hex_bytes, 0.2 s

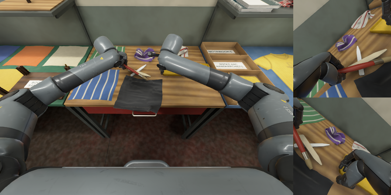R 92 451 518, -1 100 -9, 7 9 99, 22, tips 17 28 124, 25 66 124, 6 66 124, -14 67 121. L -145 469 563, 0 100 0, -23 0 -97, 0, tips 16 -44 122, 24 -54 124, 6 -54 123, -13 -50 121. Base. Head 0 55. Camera 1305, 0 82 57, 100 0 0

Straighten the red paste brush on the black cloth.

800800800800800800C55800800800800800800800800800800800800800800800800800800FFF80081080F800800800800800800800800800800800800800800
